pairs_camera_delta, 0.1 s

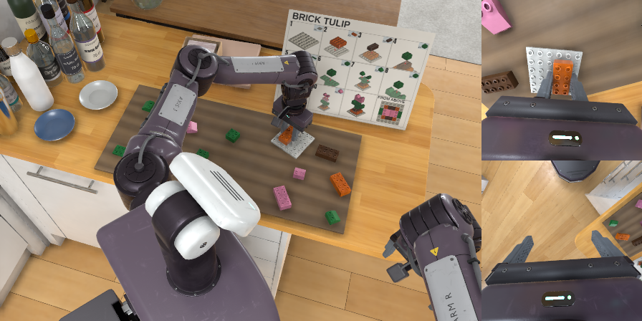R 320 219 873, 0 54 84, -56 -70 45, 110. L 146 -83 1405, -1 54 84, -76 -55 35, 30. Base. Camera 1176, 0 -54 -84

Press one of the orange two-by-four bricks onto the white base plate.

R: position x=+0 y=+0 z=+0 | L: position x=+0 y=+1 z=+1 rotation rx=-0.3 ry=-0.1 rz=+0.1 grip=+13 | base forward=+0 left=+0 turn_left=+0.0
